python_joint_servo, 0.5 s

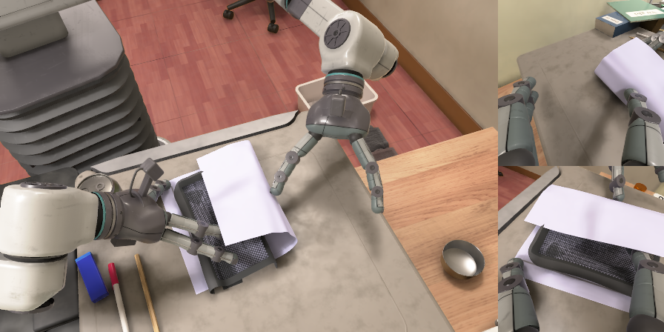R joints 75 26 -84 81 -76 46 -158, 547 115 51, -4 73 -69, 97 20 16, 126, tips 0 -92 136, 12 74 147, -12 102 130. L joints 19 46 -7 94 -92 51 -147, 644 286 85, 60 -60 -53, -74 -66 -9, 126, tips 0 75 145, 12 -74 147, -12 -74 147. Torso joints 186. Camera 876 51 571, -55 27 -79, 51 86 -7
right.servo_j([1.307, 0.448, -1.473, 1.411, -1.323, 0.808, -2.753])
right.gripper.move(0.126)
right.move_thumb(0.000, -0.092, 0.136)
right.move_index(0.012, 0.074, 0.147)
right.move_middle(-0.012, 0.102, 0.130)
left.servo_j([0.332, 0.809, -0.128, 1.635, -1.599, 0.890, -2.567])
left.gripper.move(0.126)
left.move_thumb(0.000, 0.075, 0.145)
left.move_index(0.012, -0.074, 0.147)
left.move_middle(-0.012, -0.074, 0.147)
torso.move(0.186)

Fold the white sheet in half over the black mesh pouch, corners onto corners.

right.servo_j([1.294, 0.465, -1.475, 1.434, -1.348, 0.763, -2.750])
right.move_thumb(0.000, -0.101, 0.126)
left.servo_j([0.334, 0.809, -0.130, 1.641, -1.602, 0.889, -2.560])
left.move_thumb(0.000, 0.076, 0.146)
left.move_middle(-0.012, -0.073, 0.147)
